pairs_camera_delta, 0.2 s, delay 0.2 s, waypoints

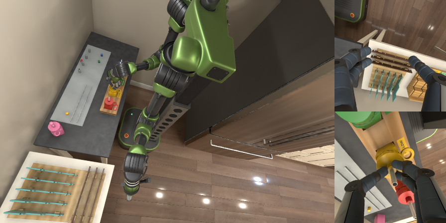R -391 -184 1152, -28 46 84, 86 52 0, 5, tips 0 -12 144, 12 11 146, -12 10 147. L -190 352 769, -33 41 85, 8 91 -40, 70, tips 0 44 146, 12 -43 147, -12 -43 147. Base. Camera 2012, 33 -40 -85

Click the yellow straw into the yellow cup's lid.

R: position x=+2 y=-3 z=-6 rotation rx=+0.0 ry=-0.1 rz=+0.0 grip=-5 thumb thumb_x=+0 thumb_y=+24 thumb_z=-13 index index_x=+0 index_y=-19 index_z=-8 middle middle_x=+0 middle_y=-20 middle_z=-9 | L: position x=+0 y=+0 z=+0 grip=+1 thumb thumb_x=+0 thumb_y=+0 thumb_z=+0 index index_x=+0 index_y=+0 index_z=+0 middle middle_x=+0 middle_y=+0 middle_z=+0 | base forward=+0 left=+0 turn_left=+0.0
